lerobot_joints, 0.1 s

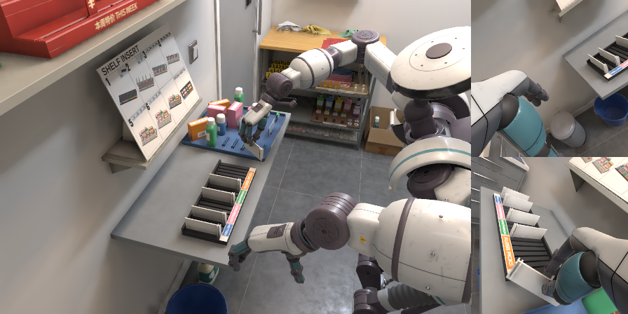R joints 133 64 -110 117 90 -36 1, 683 -178 115, 8 9 -99, 61 78 12, 0, tips 22 50 153, 31 67 154, 6 67 155. L joints 77 129 -46 135 101 -42 21, 438 506 262, 0 0 -100, -100 0 0, 119, tips 22 14 152, 30 -130 154, 6 -130 154. Torso joints 395. Base. Camera 342 1014 972, 26 -75 -61, -95 -33 0
{"right_j1.pos": 133.4, "right_j2.pos": 63.7, "right_j3.pos": -110.3, "right_j4.pos": 117.4, "right_j5.pos": 90.3, "right_j6.pos": -35.8, "right_j7.pos": 0.9, "right_grip.pos": 0, "right_thumb_x.pos": 21.7, "right_thumb_y.pos": 49.6, "right_thumb_z.pos": 152.8, "right_index_x.pos": 30.6, "right_index_y.pos": 67.1, "right_index_z.pos": 154.0, "right_middle_x.pos": 6.2, "right_middle_y.pos": 67.3, "right_middle_z.pos": 154.8, "left_j1.pos": 77.3, "left_j2.pos": 128.6, "left_j3.pos": -45.8, "left_j4.pos": 135.2, "left_j5.pos": 101.0, "left_j6.pos": -42.4, "left_j7.pos": 20.8, "left_grip.pos": 100, "left_thumb_x.pos": 21.5, "left_thumb_y.pos": 13.7, "left_thumb_z.pos": 151.9, "left_index_x.pos": 29.9, "left_index_y.pos": -129.7, "left_index_z.pos": 153.6, "left_middle_x.pos": 5.8, "left_middle_y.pos": -130.2, "left_middle_z.pos": 154.5, "t1.pos": 394.6, "forward.pos": 0.0, "left.pos": 0.0, "turn_left.pos": 0.0}

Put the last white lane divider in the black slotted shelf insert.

{"right_j1.pos": 130.9, "right_j2.pos": 60.0, "right_j3.pos": -107.0, "right_j4.pos": 112.6, "right_j5.pos": 103.3, "right_j6.pos": -38.7, "right_j7.pos": -16.7, "right_grip.pos": 0, "right_thumb_x.pos": 24.4, "right_thumb_y.pos": 72.2, "right_thumb_z.pos": 144.1, "right_index_x.pos": 29.5, "right_index_y.pos": 53.5, "right_index_z.pos": 148.3, "right_middle_x.pos": 6.6, "right_middle_y.pos": 58.4, "right_middle_z.pos": 150.8, "left_j1.pos": 77.4, "left_j2.pos": 128.6, "left_j3.pos": -45.8, "left_j4.pos": 135.2, "left_j5.pos": 101.1, "left_j6.pos": -42.4, "left_j7.pos": 20.8, "left_grip.pos": 100, "left_thumb_x.pos": 21.5, "left_thumb_y.pos": 13.7, "left_thumb_z.pos": 151.9, "left_index_x.pos": 29.9, "left_index_y.pos": -129.7, "left_index_z.pos": 153.6, "left_middle_x.pos": 5.8, "left_middle_y.pos": -130.2, "left_middle_z.pos": 154.5, "t1.pos": 394.2, "forward.pos": 0.0, "left.pos": -0.1, "turn_left.pos": 0.0}
